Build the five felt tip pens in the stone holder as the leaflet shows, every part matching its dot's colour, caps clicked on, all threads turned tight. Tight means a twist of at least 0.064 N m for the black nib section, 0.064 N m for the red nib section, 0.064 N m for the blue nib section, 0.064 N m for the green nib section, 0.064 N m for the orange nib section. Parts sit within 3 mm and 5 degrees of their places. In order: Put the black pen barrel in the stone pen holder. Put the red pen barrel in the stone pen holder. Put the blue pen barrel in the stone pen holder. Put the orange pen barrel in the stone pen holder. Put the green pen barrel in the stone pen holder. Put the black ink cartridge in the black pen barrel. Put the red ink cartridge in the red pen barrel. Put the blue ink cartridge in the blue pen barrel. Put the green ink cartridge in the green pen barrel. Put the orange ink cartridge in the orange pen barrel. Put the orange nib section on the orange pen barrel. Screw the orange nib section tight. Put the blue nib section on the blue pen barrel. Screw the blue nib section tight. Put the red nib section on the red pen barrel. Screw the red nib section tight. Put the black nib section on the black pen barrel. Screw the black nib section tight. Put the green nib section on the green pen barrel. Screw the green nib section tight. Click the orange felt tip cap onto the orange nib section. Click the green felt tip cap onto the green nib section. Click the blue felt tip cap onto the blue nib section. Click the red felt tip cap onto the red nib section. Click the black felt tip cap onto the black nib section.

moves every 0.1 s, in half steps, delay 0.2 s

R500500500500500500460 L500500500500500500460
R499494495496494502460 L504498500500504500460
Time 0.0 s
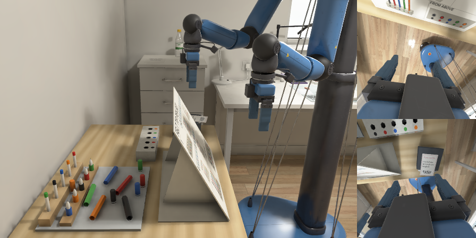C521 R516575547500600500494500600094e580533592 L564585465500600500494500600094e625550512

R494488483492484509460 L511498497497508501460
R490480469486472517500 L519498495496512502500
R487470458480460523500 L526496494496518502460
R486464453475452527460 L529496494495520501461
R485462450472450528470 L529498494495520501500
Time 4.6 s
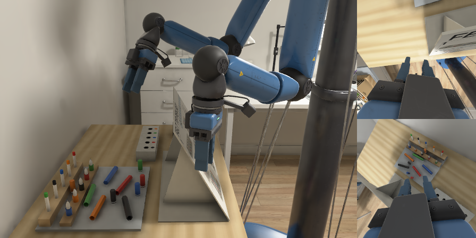C521 R465564475470582451428514568034e551537540 L516587400498600493539507592034e581550451

R478548475483474525500 L420528442493536491500
R480546476483474523500 L414536457491540490500
R485540480487478520500 L413544485493542491500
R487530484488484517500 L414552513493540491500
R489522489492488514500 L424554541493538491500
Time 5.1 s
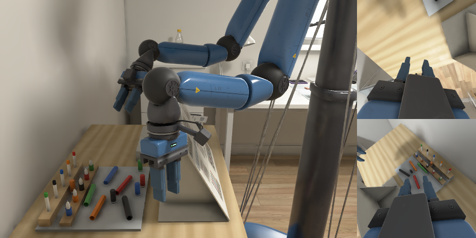C521 R458578468468565431411505546034e550538542 L492598384505599487570506571034e557543435

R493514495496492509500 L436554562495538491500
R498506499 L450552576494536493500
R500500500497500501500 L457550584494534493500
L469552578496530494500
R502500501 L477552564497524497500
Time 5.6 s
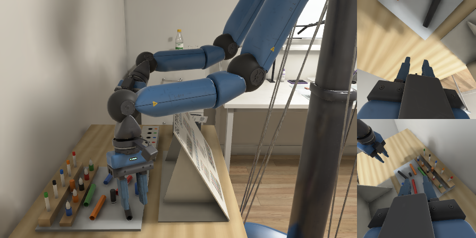C521 R457582466468560427408500540034e548537542 L476611399508598480589502545034e546540438

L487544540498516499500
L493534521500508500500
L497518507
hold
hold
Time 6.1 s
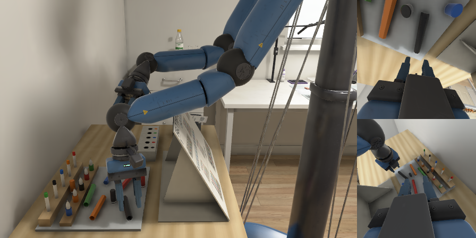C521 R457582466468559426409500540034e548537542 L472623411507597477595500530034e540537443

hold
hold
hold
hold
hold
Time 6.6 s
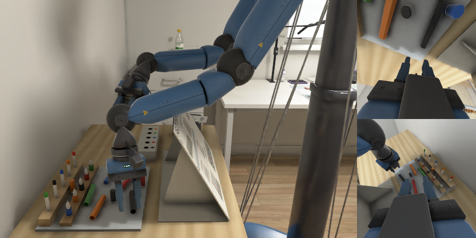C521 R457582466468559426409500540034e548537542 L472623411507597477595500530034e540537442

L493494510505500493492
L485488524512502488500
L481488544518506488500
L487496562524508491500
L492504570526510496500
L498512571524512499500
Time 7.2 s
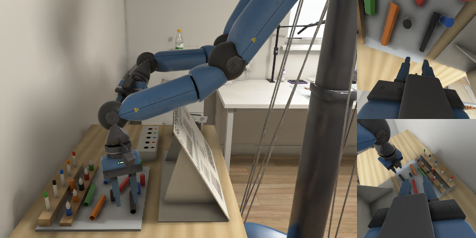C521 R457582466468559426409500540034e548537542 L469622417513598485596491528031e533533442

L504514556517510505500
L507510535509506508500
L506506516507502505500
hold
L500500500500500500500
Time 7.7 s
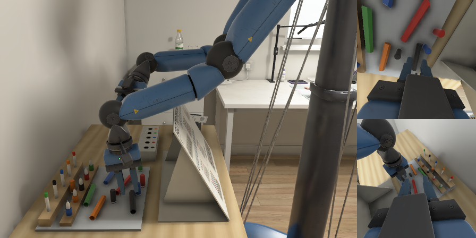C521 R457582466468559426409500540034e548537542 L469625433512599501598488517026e534534445

hold
L500502500
L502512501
L504524500
L504528500
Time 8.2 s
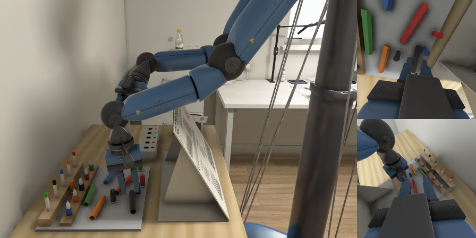C521 R457582466468559426409500540034e548537542 L469625433512599502598488516026e534534445

L500526500
L502522501
L502518501
L502510501
hold
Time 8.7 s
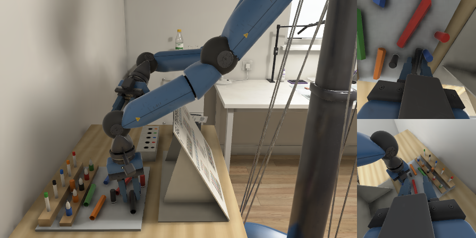C521 R457582466468559426409500540034e548537542 L470632433512599502598488516026e528529443

hold
L503500499500500500474
hold
L500500500
hold
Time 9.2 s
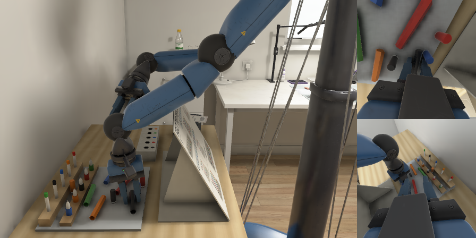C521 R457582466468559426409500540034e548537542 L470633433511599502598489516026e527529443

hold
hold
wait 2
L500482500
L500464500500498500500
L503454503502490496500
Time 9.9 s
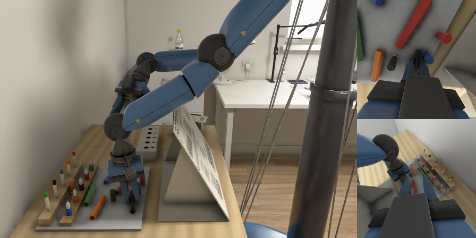C521 R457582466468559426409500540034e548537542 L470633433512599502598488516016e529530444

L501450507505480493500
L498454514510466487500
L498460519513452480500
L496462520512446477500
L496466520512446477500
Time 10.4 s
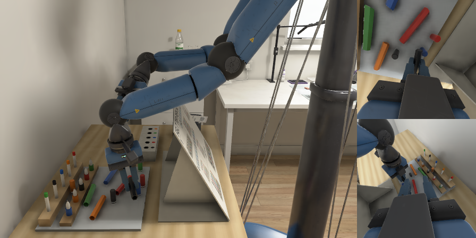C521 R457581466468559426409500540034e548537542 L470621436517598510591480535016e531531443

L497468523514446478500
L499470523514446478500
L499472523514446478500
L496472524514446478500
L492474523514446478500
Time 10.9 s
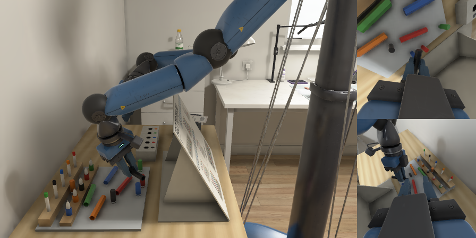C521 R457582466468559426409500540034e548537542 L469612442527590534555457571016e522523438

L492476523516448478500
L490476524517448477500
R500498500502500501500 L491476522515448474500
R495492502505500498500 L487474520515448474500
R488488503511502496500 L487478520516448472500
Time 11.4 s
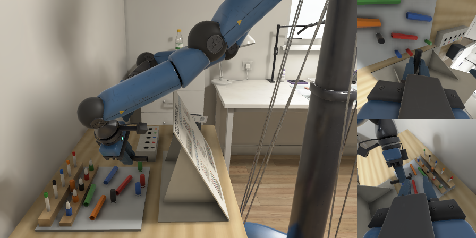C521 R457582466468560427409500540034e548537542 L466605448522578559503439579016e520519433

R484484506518504494500 L485478520516450472500
R489482506524508495500 L481478518516450472500
R496484505522512501500 L481480518517452470500
R506488501517512505500 L478480517520452469500
R523498497514514504500 L476482516520452469500
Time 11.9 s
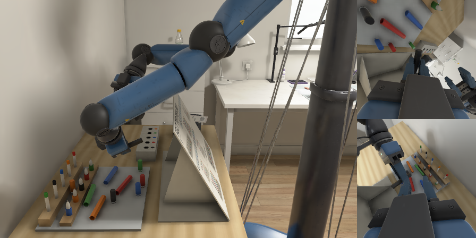C521 R454578467467571438410497544034e546534539 L462599454508563577451435558016e522521431

R534506493510516502500 L477484514519454471500
R533512494506514502500 L479486513518456473500
R527512494504510502500 L480486511517462475500
R513516490502506501500 L486490507512474481500
R497520488 L489496504507484490500
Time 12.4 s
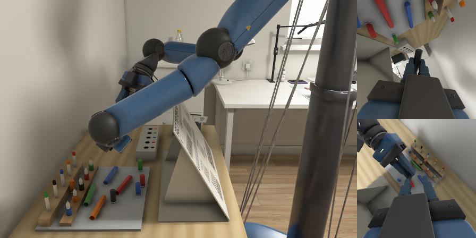C521 R460579466457575450417490555034e554538538 L456595458488549586417448518016e528526432

R487522486 L495500502504492495500
R485522485
R488520486
R493516491500500500466
R496506494
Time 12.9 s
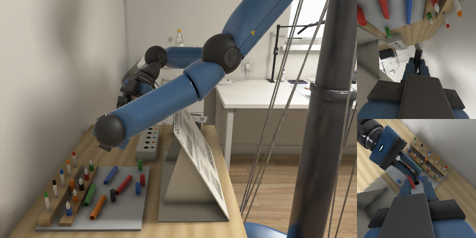C521 R459584463456575451418489557034e552537535 L454594458482546587412454506016e529527432

hold
hold
hold
hold
hold
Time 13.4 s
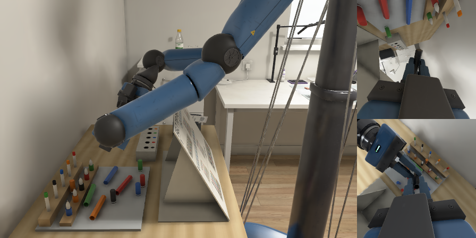C521 R458586461456575451418489557015e550535534 L454594458482546587412453506016e529527432

hold
L502498501500500500518
hold
hold
L500500500
hold
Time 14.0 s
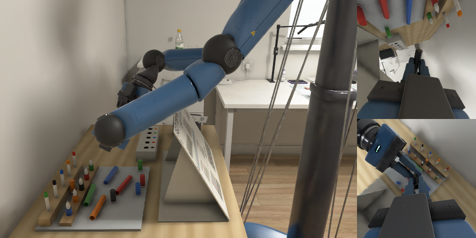C521 R458586461456575451418489556014e550535534 L454594458482546587412453506016e529528432

R500500500
hold
hold
R499502506 L503494493
R497508516501500498500 L504488480
